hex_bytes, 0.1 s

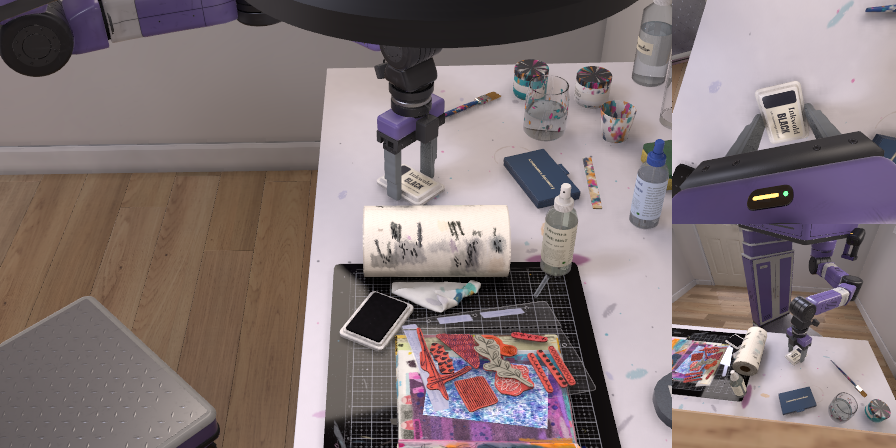R 82 935 1255, 0 100 0, 73 0 69, 69. Camera 950, -3 63 77, 100 5 0

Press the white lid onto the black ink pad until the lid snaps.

7EE7D9731800800800760
